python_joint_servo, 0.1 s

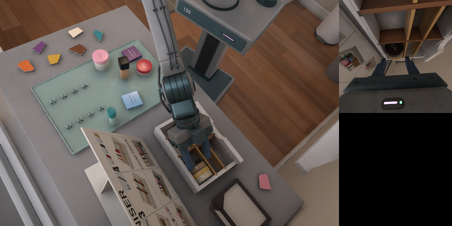R joints 19 69 59 92 -44 19 -30, 648 313 81, 23 65 -72, -95 32 -1, 53. Torso joints 530. Camera 904 291 721, -44 -18 -88, -60 78 14
arm.servo_j([0.336, 1.199, 1.035, 1.601, -0.765, 0.330, -0.525])
arm.gripper.move(0.053)
torso.move(0.530)

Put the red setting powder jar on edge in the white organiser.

arm.servo_j([0.316, 1.084, 0.977, 1.644, -0.763, 0.378, -0.471])
